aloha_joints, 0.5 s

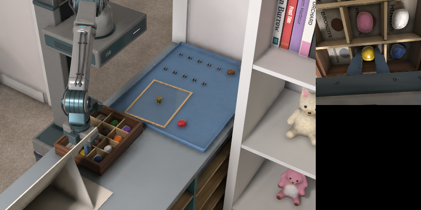R joints 50 59 -10 68 11 54 27, 424 -534 28, 0 0 -100, 100 2 0, 23. Torso joints 493. Base. Camera 1302 -1418 1291, -42 63 -65, 84 55 0
[0.876, 1.025, -0.180, 1.194, 0.195, 0.941, 0.467, 0.21, 0.493, 0.000, 0.000, 0.000]

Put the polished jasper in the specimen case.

[0.875, 1.024, -0.179, 1.199, 0.195, 0.937, 0.467, 0.35, 0.493, 0.000, 0.000, 0.000]
